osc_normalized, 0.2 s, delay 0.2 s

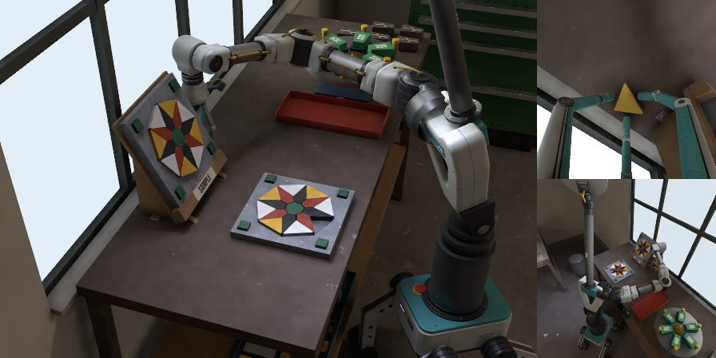R 701 -389 823, -1 0 -100, 40 92 0, 51, tips 0 -32 199, 27 16 200, -28 16 200. Base. Camera 854 1289 1974, -17 -77 -61, -98 22 -1

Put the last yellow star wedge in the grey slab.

[0.000, 0.000, 0.000, 0.000, 0.000, 0.000, 0.47, 0.000, 0.014, 0.000, -0.016, -0.010, 0.000, 0.014, -0.008, 0.001, 0.000, 0.000, 0.000]
